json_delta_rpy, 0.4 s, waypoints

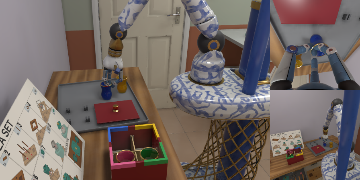R 493 -69 81, 19 -8 -98, 91 -36 20, 0, tips 0 -15 145, 5 0 145, -5 0 145. Base. Camera 513 977 584, -12 -88 -46, -99 13 0

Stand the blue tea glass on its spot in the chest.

{"arm": {"position": {"x": 0.0, "y": 0.1, "z": 2.9}, "rotation": {"roll": -0.1, "pitch": -0.5, "yaw": 0.0}, "grip": 0.15, "thumb": {"thumb_x": 0.0, "thumb_y": 19.8, "thumb_z": -12.2}, "index": {"index_x": -27.0, "index_y": -13.0, "index_z": -22.0}, "middle": {"middle_x": 26.5, "middle_y": -13.4, "middle_z": -22.7}}, "base": {"forward": 0.9, "left": 0.4, "turn_left": 0.1}}
